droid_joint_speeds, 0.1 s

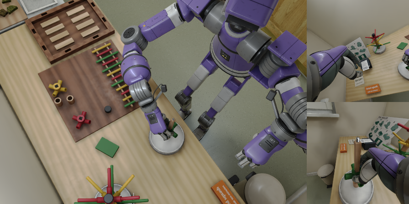R joints 80 27 -57 97 84 -65 14, 459 65 134, -39 34 -86, 62 78 3, 27, tips 15 23 124, 24 65 125, 6 66 125, -11 43 55. L joints 120 59 -40 101 79 -115 33, 451 318 449, 0 0 -100, -100 0 0, 14, tips 15 -32 124, 23 -61 125, 6 -61 125, -10 -40 66. Torso joints 457. Base. Camera 817 237 1266, -32 -25 -92, -72 69 6

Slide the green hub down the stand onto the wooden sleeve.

[-0.19, -0.02, -0.05, -0.13, -0.07, 0.14, -0.20, 0.88, 0.000, 0.000, 0.000, 0.000, 0.000, 0.000, 0.000, 0.000, 0.000, 0.000, 0.000, 0.000, 0.00, 0.00, 0.00, 0.00, 0.00, 0.00, 0.00, 0.86, 0.000, 0.000, 0.000, 0.000, 0.000, 0.000, 0.000, 0.000, 0.000, 0.000, 0.000, 0.000, 0.000, 0.000, 0.000, 0.00]
